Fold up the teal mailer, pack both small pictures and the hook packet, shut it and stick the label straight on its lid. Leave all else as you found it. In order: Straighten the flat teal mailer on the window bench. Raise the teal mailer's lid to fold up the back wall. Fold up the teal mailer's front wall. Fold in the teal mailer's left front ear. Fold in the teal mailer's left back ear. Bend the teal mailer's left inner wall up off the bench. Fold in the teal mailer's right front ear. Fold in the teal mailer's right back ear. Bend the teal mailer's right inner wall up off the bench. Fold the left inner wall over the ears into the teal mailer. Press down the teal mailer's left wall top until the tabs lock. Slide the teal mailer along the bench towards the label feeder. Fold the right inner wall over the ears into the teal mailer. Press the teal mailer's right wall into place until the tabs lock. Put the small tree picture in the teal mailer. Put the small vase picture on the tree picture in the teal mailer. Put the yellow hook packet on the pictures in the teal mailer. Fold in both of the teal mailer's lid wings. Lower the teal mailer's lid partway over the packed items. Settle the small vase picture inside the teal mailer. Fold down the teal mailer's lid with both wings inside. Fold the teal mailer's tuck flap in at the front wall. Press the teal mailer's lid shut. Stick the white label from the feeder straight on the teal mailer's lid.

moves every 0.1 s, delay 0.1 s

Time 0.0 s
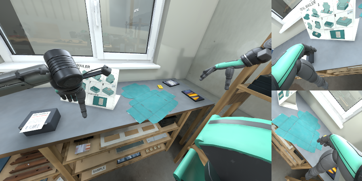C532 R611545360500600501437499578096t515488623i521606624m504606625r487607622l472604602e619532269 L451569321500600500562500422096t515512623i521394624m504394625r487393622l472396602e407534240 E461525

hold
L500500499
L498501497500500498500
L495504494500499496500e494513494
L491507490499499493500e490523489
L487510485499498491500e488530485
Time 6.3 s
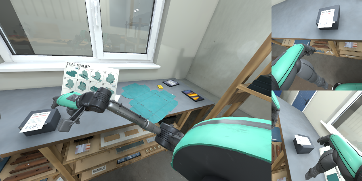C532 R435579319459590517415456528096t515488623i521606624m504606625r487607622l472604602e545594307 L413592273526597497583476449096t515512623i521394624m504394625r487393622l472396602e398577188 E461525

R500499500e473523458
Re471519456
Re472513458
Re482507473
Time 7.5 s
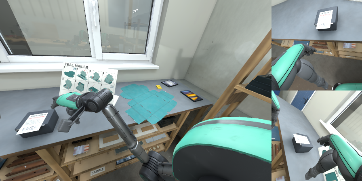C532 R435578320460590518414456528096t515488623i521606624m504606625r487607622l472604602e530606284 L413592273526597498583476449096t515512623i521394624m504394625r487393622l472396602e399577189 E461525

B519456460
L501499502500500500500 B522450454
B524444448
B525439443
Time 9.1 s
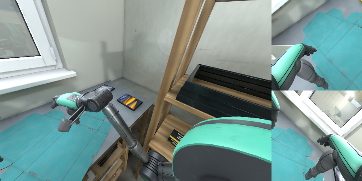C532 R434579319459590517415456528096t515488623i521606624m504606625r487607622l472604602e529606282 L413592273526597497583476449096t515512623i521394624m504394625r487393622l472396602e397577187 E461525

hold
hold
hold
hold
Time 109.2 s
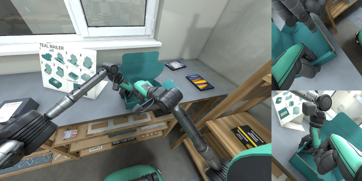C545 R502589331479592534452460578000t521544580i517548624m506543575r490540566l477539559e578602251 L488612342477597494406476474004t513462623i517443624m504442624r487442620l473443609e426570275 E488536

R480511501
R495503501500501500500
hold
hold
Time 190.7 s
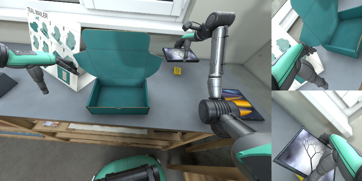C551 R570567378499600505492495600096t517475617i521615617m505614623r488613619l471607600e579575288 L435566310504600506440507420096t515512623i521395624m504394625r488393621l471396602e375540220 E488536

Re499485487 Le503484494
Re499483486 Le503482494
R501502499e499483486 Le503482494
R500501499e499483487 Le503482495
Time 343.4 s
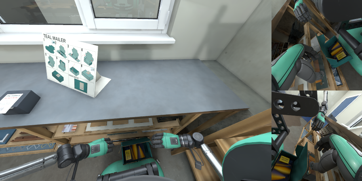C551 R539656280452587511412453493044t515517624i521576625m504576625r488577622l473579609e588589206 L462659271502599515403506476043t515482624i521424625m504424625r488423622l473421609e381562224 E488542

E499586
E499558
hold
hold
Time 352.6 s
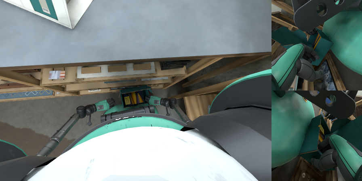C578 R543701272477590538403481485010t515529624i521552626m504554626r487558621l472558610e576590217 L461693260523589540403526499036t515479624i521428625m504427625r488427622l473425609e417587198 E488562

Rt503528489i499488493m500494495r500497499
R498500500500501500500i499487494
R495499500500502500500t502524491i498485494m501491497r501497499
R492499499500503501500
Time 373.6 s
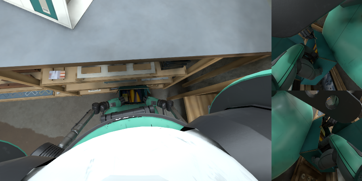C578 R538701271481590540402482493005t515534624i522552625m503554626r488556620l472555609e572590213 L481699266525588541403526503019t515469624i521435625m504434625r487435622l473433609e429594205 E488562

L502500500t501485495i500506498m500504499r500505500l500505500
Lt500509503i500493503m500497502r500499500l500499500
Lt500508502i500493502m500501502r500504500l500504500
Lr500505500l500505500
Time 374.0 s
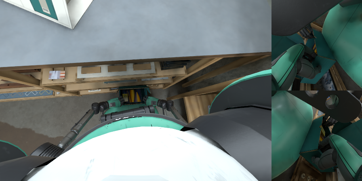C578 R538701271481590540402482493005t515534624i522552625m503554626r488556620l472555609e573590214 L481699266524588541403525503009t515464623i521441624m504439624r487438622l473436609e429594205 E488562

Li500498500m500504500
Lm500505500r500506500l500506500
Lr500506500l500506500
Lm500505500r500505500
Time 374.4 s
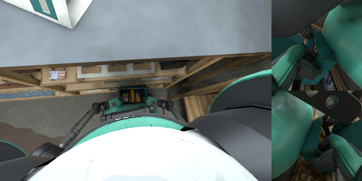C578 R538701271481590540402482493005t515534624i522552625m503554626r488556620l472555609e572590214 L481699266525588541403526503017t515471624i521435625m504442625r487444622l473442610e430594205 E488562

Lm500505500r501501499
Lm500505500
Lt501490498i500505499m500501499r500499499l500497500
Lt502480494i500510497m500503497r500501499
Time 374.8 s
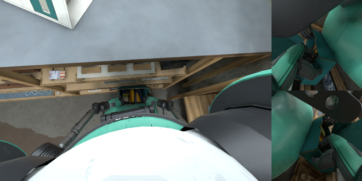C578 R538701271481590540402482493005t515534624i522552625m503554626r488556620l472555609e572590213 L482699266525588541403526503015t515471624i521435625m504447626r488446622l473447609e430594205 E488562

Lt503472489i499514495m500505495r500503499
Lt502476491m500507496r501505498
Lt503477491i500507498m501510496r501507497l500501500
Li500506498
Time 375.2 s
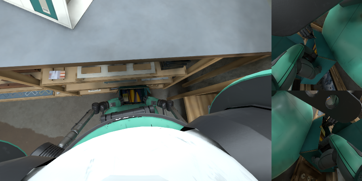C578 R538701271481590540402482493005t515534624i522552625m503554626r488556620l472555609e572590213 L481699266524588541403525503005t515465623i520445622m504445625r487444622l473444610e429594205 E488562

hold
Lt502476491
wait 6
B496500500
B485500500
B470499500
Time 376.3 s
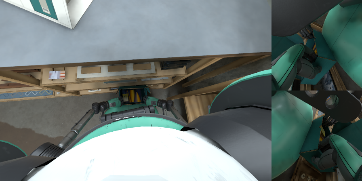C578 R538701270481590540402482493005t515534624i522552625m503554626r488556620l472555609e573590213 L481699266524588541403525503005t515466624i521445623m505446625r487445622l473445610e429594205 E488562

B459499500
B459499500
B471499500
B486500498
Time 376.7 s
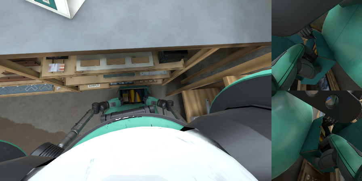C578 R538701271481590540402482493005t515534624i522552625m503554626r488556620l472555609e572590214 L481699266524588541403525503005t515466624i521445623m505446625r487445622l473445609e429594206 E488562

B488503486
B476508467
B462511451
B456513447
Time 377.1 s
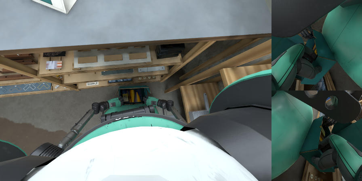C579 R538701269481590539402482493005t515534623i522552625m503554626r488556620l472555609e573589211 L481699264525588540403525503005t515466624i521445623m505446625r487445622l473445609e429593203 E488562

B461511454
B475507470
hold
hold
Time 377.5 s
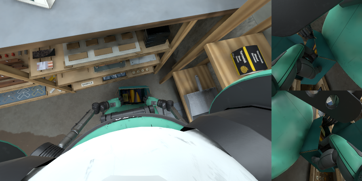C578 R538701272481590540402482493005t515534624i522552625m503554626r488556620l472555609e572590215 L481699267524588541403525503005t515466624i521445623m505446625r487445622l473445609e429594207 E488562

hold
hold
hold
R500496503500500500500 L499496503500500500500 B500500500
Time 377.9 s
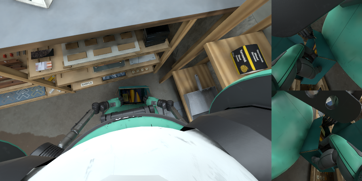C578 R538701270481590540402482493005t515534624i522552625m503554626r488556620l472555609e573590213 L481699266524588541403525503005t515466624i521445623m505446625r487445622l473445609e429594205 E488562

R499492507499500500500t502525490i498490496l502497499e509497499 L498493507499500500500
R498490509 L498491509
R497491509 L498491510t502477491m500510495r501508497
R497491509500501500500 L497490509499499499500
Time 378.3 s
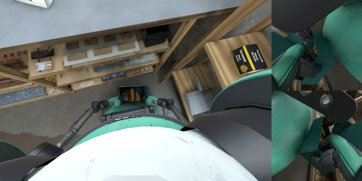C578 R538699272481590539402483493005t515534623i521553625m503555626r488556620l472554609e575589213 L481697268524589540403525503005t515465624i521445623m505446626r487445622l473445609e427593206 E488562

R497491510 L497491510
R497492510499500500500 L497492510
R497493509 L497492510500500499500r502509496
R496493510 L496492510
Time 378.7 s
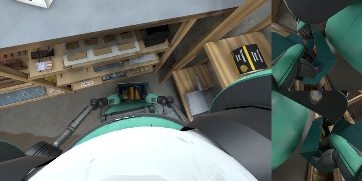C578 R536696276482591538402483493005t515534623i520553625m503555626r487557620l472554609e577589213 L479694272524589539403525503005t515465624i521445623m504446626r487445622l473445609e425593207 E488562

R496493509500501501500 L497493509
L498495506500499499500
R499498502
hold
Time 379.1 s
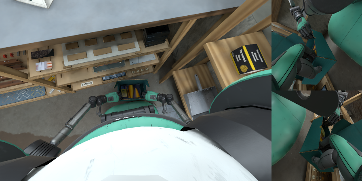C578 R535693280481591537402482494005t515534623i520553625m503555626r487557620l472553609e578589214 L478692275525589538403526503005t515466624i521445623m504446626r488445622l473445609e423592208 E488562

L500499500
R500499500 L500498500
R500494501e499496499 L500493501e506496496
R500486503501500500500e496489498 L500486502e514490494
R499477503e494481497 L500477503501499500500t501478491e519482492
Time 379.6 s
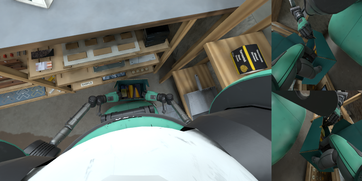C578 R535693280481591537402482494005t515534623i520553625m503555626r487557620l472553609e578589214 L478691275525589538403526503005t515465624i521445623m504446626r488445622l473445609e423592208 E488562

R499472501e495477495 L500472500e518477491
R500472500501501500500e496476495 L500471500e516476492
R500475499e496477496 L501475499e514477495
R500478499e495479498 L501478499e513478498
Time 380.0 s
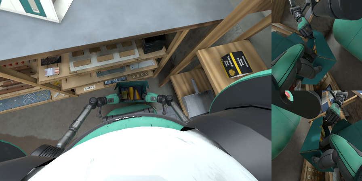C575 R533694287481590538402482493005t515534623i520553625m503555626r487557620l472553608e575592218 L476692282524589539403525502005t515466624i521445623m504446626r488445622l473445609e429595210 E488562

R500479499e495479499 L501478498e512478498
R500479498t502524490m501495498r501495497l500499499e495479500 L501478498e513478499
R500481497499500500500e494479501 L501481497e514478502
R500487497e493482504 L501488497499500499500e515480507
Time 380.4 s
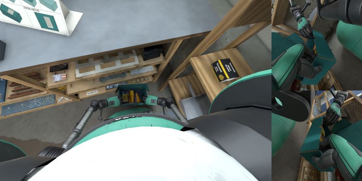C573 R533696291481590538402482493005t515534623i520553625m503555626r488557620l472553608e573594223 L475694286524589539403525502005t515466624i521445623m504446626r488445622l473445609e433598213 E488562

R500495497e494491504 L501495497e512490506
Re497498501
hold
hold
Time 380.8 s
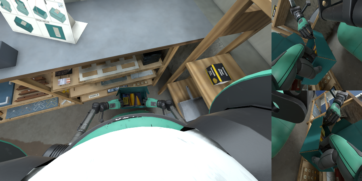C571 R532701293481591537402483493005t515534623i520553625m504555626r488557619l472553608e570596227 L475699288525589538403526502005t515466624i521445623m504446626r488445622l473445609e437599219 E488562

hold
R497481508498499500500e517496498 L497481506499498499500e488498488
R493463516497498500500e528492497 L494463510497496499500
R491453520496497500500e528491498 L493452513496496499500
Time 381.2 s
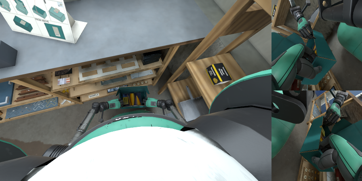C571 R532698294481591536402483493005t515534623i520553625m504555626r488557619l472553608e572596226 L475696288524589538403526501005t515466624i521445623m504446626r488445622l473445609e436599217 E488562

R491453518496497500500t502524490r500496498l501502501 L493452512496496499500
R492453517496497500500 L494453511496496499500
R493454515497497501500 L494453510497496499500
R494454513497497501500 L495453508497497498500e477491491
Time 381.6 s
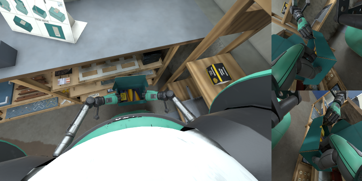C571 R528679301481594529402483489005t514535623i520553626m504555626r488557619l473554608e582592226 L471678293523592533404526495005t515466623i521445623m504446626r488445622l473445609e427596209 E488562

R494453511497498500500 L496452506497497498500
R495453509497498500500 L497452505i500505498m501509495r501510495
R496453508498498500500 L497452504498498499500
R496453507498499500500e509496505 L498453504498497499500
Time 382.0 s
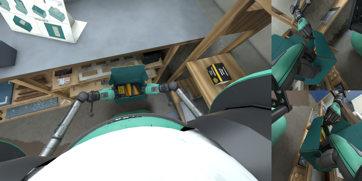C571 R526660305480595524402483486005t514535623i520553626m504555626r488557619l473555609e589589228 L470658295522593530404526490005t515466623i521445623m504446626r488445622l473445609e418592205 E488562

R495453507498499500500t504524490m500494497e507497506 L497453504497497498500
R495453507497498500500e507498510 L497452504497498498500
R495453508 L497452504498498499500
R496453508498499501500 L498452504498498499500
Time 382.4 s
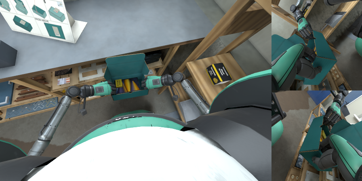C571 R524641307480596520403483484005t514535623i520553626m503555626r488557619l473555609e593588230 L468639296522594527405527487005t515466624i521445623m505446626r488446622l473445609e412589204 E488562

R496453507497499501500 L498452504498498498500e492497506
R496452507497498500500 L498452505498498498500e493498508
R496452507497498500500 L498452505497497498500e493498511
R496452506497499500500 L498452505497498498500e492497515
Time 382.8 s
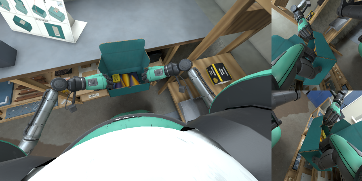C571 R523622310480597516403483483005t514535623i520553626m503555626r488557619l473555609e596587237 L467620297523594524405527484005t515466624i521445623m505446625r488446622l473445609e408587206 E488562

R496453506497499500500 L499452504497498498500e492498518
R496452506497499500500r501497499 L499451504497498498500e492498521
R496452507497499500500 L499451505497498498500e493498524
R496452508496499500500 L499451506497498498500e493497528
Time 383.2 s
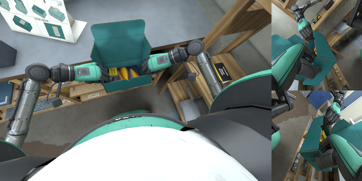C571 R522603312481598512403484481005t514535623i520553626m503555626r488557619l473555609e597587248 L466601298523595519406527480005t515466624i521445623m505447625r488446622l473445609e404585212 E488562

R496454511496499500500 L498453509497498498500e494496532
R493459521496498500500 L496458518497497498500e496495539
R490465533495496499500 L494464528496496497500e499494544
R488475545494495499500 L493474537495495497500t502477491e502494545
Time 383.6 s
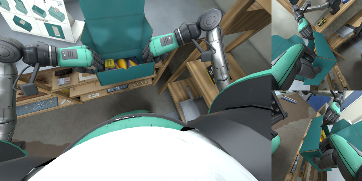C571 R521585316482598506403484481005t514535623i520553626m503555626r488557620l473555609e595584265 L465583301524596515406527477005t515466624i521445623m505447625r488446622l473445609e401584225 E488562

R487484548495496499500 L492483540495495497500
R490492532497498500500 L495491529
R495496512
Lr501510495
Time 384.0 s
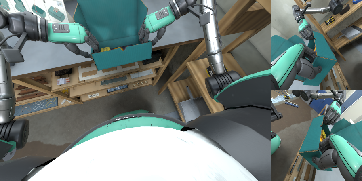C571 R517578332485599498404485477005t514535623i520553625m503555626r488557620l473555609e587579284 L462576314525596509408527470005t515466624i521445623m505447625r488446622l473445609e402581240 E488562

hold
Lt503477491 E501498
Rt505524490m501493497r500497499 L500499503 E507482
E518454
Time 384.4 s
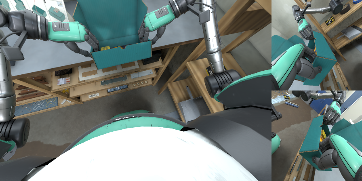C571 R517578332485599498404485477005t514534623i520553625m503555626r488557620l473555609e587579285 L462576314525596510408527470005t515466624i521445623m505447625r487446622l473445609e402581241 E488562

E528428
E533417
E527432
hold
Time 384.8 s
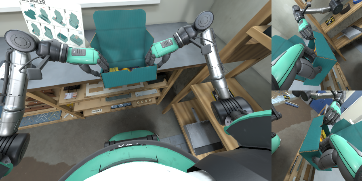C558 R525581326484599499402484485005t514534623i520553625m504555626r488557620l473555609e591582273 L469579314526596507406527478005t515466624i521445623m505447625r487446622l473445609e403584245 E493549

Lr502511494
hold
hold
Lr502510494
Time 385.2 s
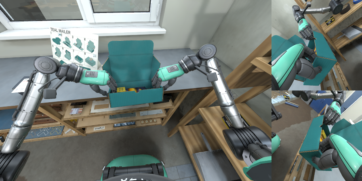C550 R531583323484599500402484491005t514534623i520553625m504555626r488557620l473555609e593584266 L474581313526596506405527484005t515466624i521446623m505447625r487446622l473445609e404587249 E496541

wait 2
R496499510506500501500 L498499511506500500500r501509495
R493498519511501502500 L495499521511500500500
R492498523514501502500 L494499527514500500500
R492499523514501502500 L494499527515501500500
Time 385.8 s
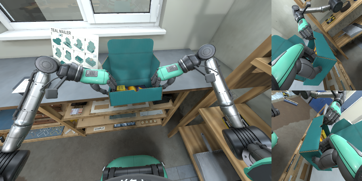C550 R530583327484598507402484490005t514534623i520553626m504555626r488557620l473555609e592584267 L473581317525596512405527486005t515466624i521445623m505447625r488446621l473445609e404586250 E496540

R492499524514502502500 L494500526515501501500
R492500524514502503500 L494500526515501501500
R492501523514501503500 L494499525514501501500
R493503521514501504500 L495499524514500502500t502478492
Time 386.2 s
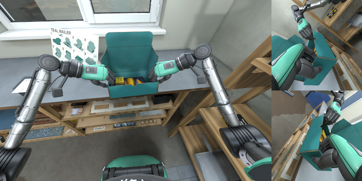C550 R527583337482595525402484489005t515534623i520553625m504555626r488557620l473555609e591585268 L470582328524593529404527493005t515466624i521445623m505447625r488446621l473445609e404586251 E496540

R495504518514502505500 L497498520514500504500
R497506515513502507500 L499497517514501505500
R499508513512501508500t506524490m501493496r500497499e492513486 L501495514513501506500
R499510512512501509500 L502495513512500507500
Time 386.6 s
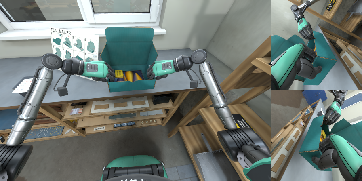C550 R525584345477588542403481488005t515534623i520553626m504555626r488557620l473555609e590587265 L468581336519587545402522499005t515466624i521445623m505447625r488446621l473445609e405585253 E496540

R499511512512501509500 L502495511512500507500
R499511512512501509500 L502496510512500508500
R499511511511501509500 L503496509511500508500
R498512511511501510500 L503496510511500508500
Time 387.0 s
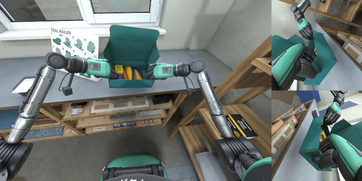C550 R525588350468577555405472484005t515534623i520553626m505555626r488557620l473555609e586592259 L468580341510581558401511502005t515466624i521445623m505447625r488446621l473445609e405584255 E496540

R498512512511501510500 L503496509512500508500
R498512513511501509500 L503497509512500508500t503478492
R498512513511501509500 L504497508511501508500
R497512513511501509500 L503498508510501507500
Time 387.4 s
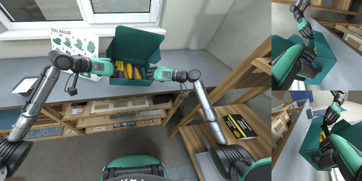C550 R524592355459564565409463480005t515534623i520553626m505555626r488557620l473555609e582596254 L469578345500572569400498503005t515466624i521446623m505447625r488446621l473445609e404583256 E496540

R498508509507500506500 L502498506507500505500
R499503504503500503500 L501499503
hold
hold
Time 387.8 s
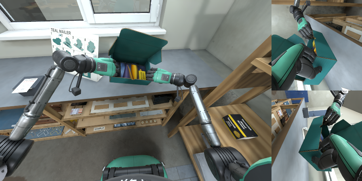C550 R523595359455554571413458476005t515534623i520553626m505555626r488557620l473555609e578598253 L469578347495566575401489503005t515466624i521446623m505447625r488446621l473445609e405582257 E496540

R500501501500500504500 L503493500501499502500
R500502503499499507500 L507487501500499506500
R500502504499498509500 L509483501499498508500
R500501504499498510500 L509484501498498508500
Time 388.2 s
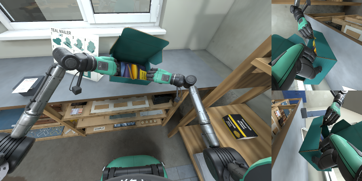C550 R523595359452552570415454476005t515535623i520553626m505555626r488557620l473555609e577599253 L471575348492565575401485502005t515466624i521446623m505446625r488445621l473445609e406581260 E496540

R499502503499498510500 L510484500498498508500e513490522
R499502503498498510500 L510484500499498508500e515490522
R498501503498498510500 L510484500499497508500
R499501503499498509500 L509487501499497508500
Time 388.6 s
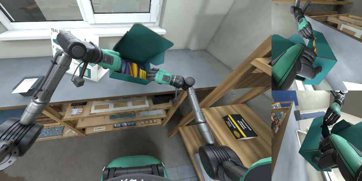C550 R523596360443547568423442474005t515535623i520553626m505555626r488557620l473555609e573599255 L474569348481566573404473500005t515466624i521446623m505446625r488445621l473445609e410577269 E496540

L506491500
R499500500500500502500 L503496500500500501500
hold
hold
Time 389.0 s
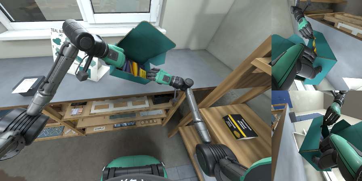C550 R522596361438543566428436473005t515534623i520553626m505555626r488557620l473555609e571599256 L476566348474565572406465498005t515466624i521445623m505446625r488445621l473445609e413573275 E496540

R498499500499499504500 L503493500499499503500
R496499501498498507500 L506487500498498506500
R495499501497498509500 L508484501498498508500
R495499501497498509500e497498505 L507484501498498508500
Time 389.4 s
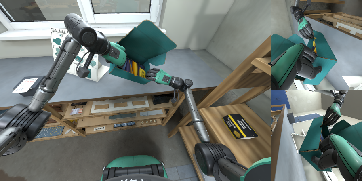C550 R521596361435541564431433473005t515535623i520553626m505555626r488557620l473555609e570599257 L477563348470565570408461497005t515466624i521445623m505446625r488445621l473445609e416570278 E496540

R494499501497498509500e500498505 L507484501498498507500
R494499501498498509500e500498505 L508485501498498507500
R494500500498499509500e498499504 L508486501498498508500
R494498501498499508500e497499503 L507486501498498507500e510479513
